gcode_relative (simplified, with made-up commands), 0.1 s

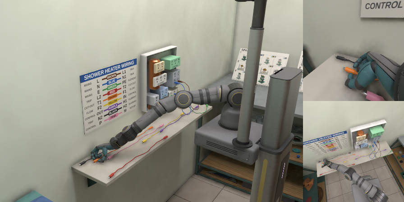R 523 526 0, -5 68 -73, 100 7 0, 12, tips 14 22 91, 14 57 92, 5 36 62. Base. Camera -510 1363 835, 59 -72 -37, -77 -63 1

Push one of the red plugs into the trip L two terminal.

G91 G1 X-1.5 Y-7.6 Z8.7 A-1.8 B-0.3 C0.0 S11.7
